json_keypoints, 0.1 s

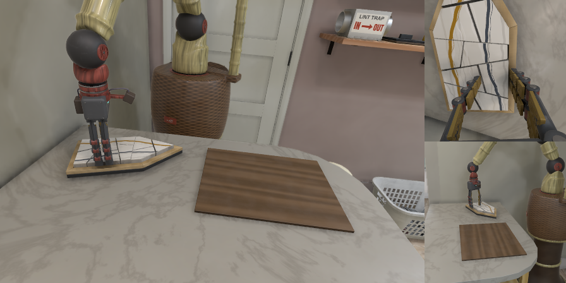R 607 35 54, -6 -4 -100, 77 63 -7, 60. Base. Camera 1044 516 432, -82 -30 -48, -39 92 9
{"arm": {"points": [613.8, 40.2, 173.2, 576.1, 9.8, 56.4, 637.4, 60.2, 50.6]}, "base": [0.0, 0.0, 0.000]}

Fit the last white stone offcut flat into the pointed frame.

{"arm": {"points": [613.2, 40.7, 175.4, 576.1, 10.3, 58.4, 637.9, 61.0, 53.0]}, "base": [0.2, 0.1, 0.000]}
